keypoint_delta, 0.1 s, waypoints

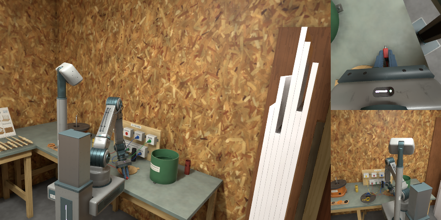R -214 875 1582, 33 87 -38, -76 1 -65, 14. Base. Camera 892, 2 22 98, 100 -8 0

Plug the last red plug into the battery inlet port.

R500500500490500491511500509 B500500500
